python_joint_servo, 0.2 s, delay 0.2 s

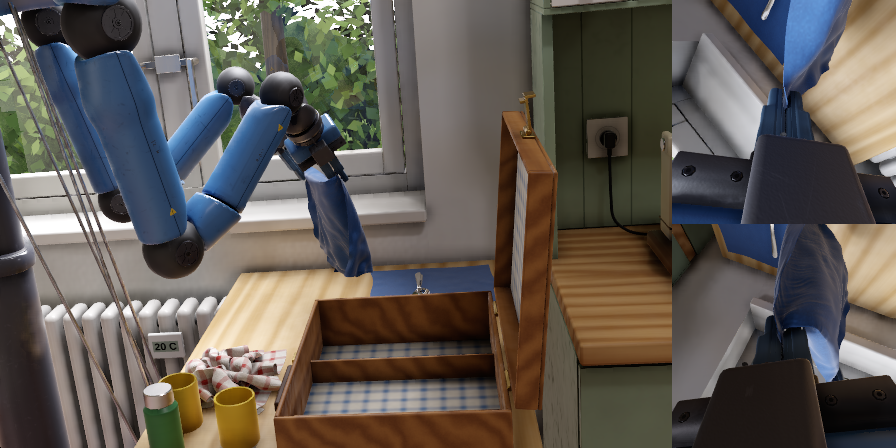R joints -12 3 134 10 -101 120, 493 -88 285, 54 28 -79, -84 30 -46, 6. L joints -17 5 129 0 -103 -77, 500 87 262, 50 -15 -85, -86 3 -51, 5. Torso joints 770. Base. Camera -185 -1514 659, 41 87 -28, 89 -45 -10
right.servo_j([-0.215, 0.055, 2.340, 0.166, -1.755, 2.096])
right.gripper.move(0.006)
left.servo_j([-0.297, 0.094, 2.256, 0.003, -1.804, -1.346])
left.gripper.move(0.005)
torso.move(0.770)
base.move(0.000, 0.000, 0.000)

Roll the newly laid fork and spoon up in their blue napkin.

right.servo_j([-0.149, -0.035, 2.394, 0.247, -1.735, 2.210])
right.gripper.move(0.000)
left.servo_j([-0.319, 0.242, 2.115, -0.027, -1.884, -1.549])
left.gripper.move(0.000)
